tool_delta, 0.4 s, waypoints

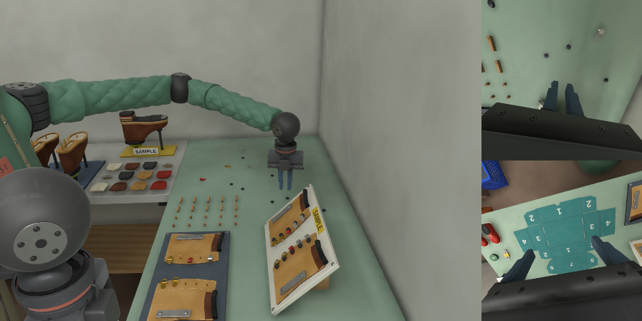R -183 384 271, 0 100 0, 1 0 100, 110. L 120 615 1088, 0 100 0, 98 0 -22, 15. Base. Camera 707, -2 43 90, 100 4 0

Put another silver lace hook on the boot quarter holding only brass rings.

R500500500500500500500 L607560541499500507500 B500500500
